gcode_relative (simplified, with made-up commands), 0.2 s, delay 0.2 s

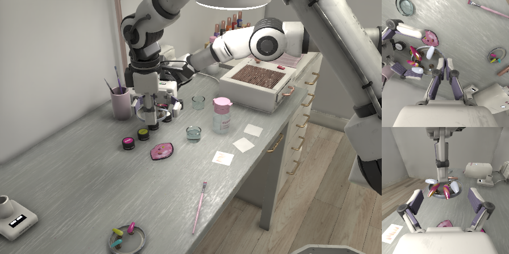R 612 153 143, -40 91 0, 91 40 0, 96. L 585 198 161, 0 -2 -100, -56 83 -2, 3. Camera 126 733 610, 45 -69 -56, -84 -54 0

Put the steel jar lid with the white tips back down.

T1 G91 G1 X3.7 Y-8.5 Z0.3
T2 G91 G1 X0.8 Y26.0 Z-30.1 A0.4 B0.0 C-6.3 S0.0
